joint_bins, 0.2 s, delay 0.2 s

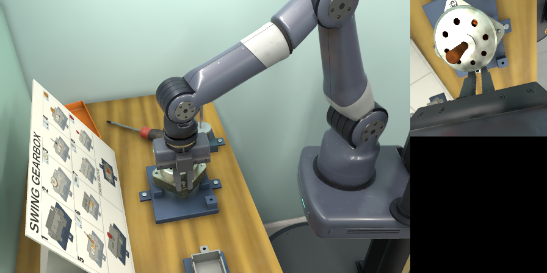R joints -24 29 81 0 70 102, 476 184 84, -1 -1 -100, -98 -20 1, 14. Torso joints 419. Base. Camera 417 885 791, 1 -77 -63, -100 0 -1

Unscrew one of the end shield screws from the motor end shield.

128 129 127 128 129 102 12 128 128 128 128
